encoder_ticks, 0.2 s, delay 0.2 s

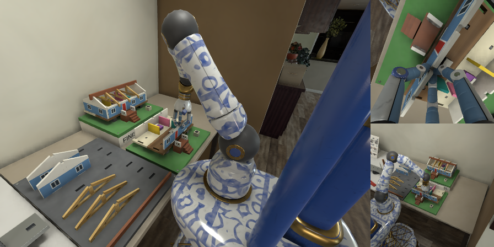R joints -4 36 -56 116 45 55 -80, 381 -234 102, 5 12 -99, 100 3 5, 2, tips 0 -13 146, 4 4 145, -6 4 144. Torso joints 537. Base. Camera 27 415 558, 38 -77 -51, -88 -48 7
2001,2460,1410,3367,2563,2678,1139,2,0,-13,146,4,4,145,-6,4,144,537,0,0,2048

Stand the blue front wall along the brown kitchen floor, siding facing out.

2010,2469,1423,3371,2575,2666,1130,26,0,13,129,-24,-14,117,21,-11,121,537,0,0,2048
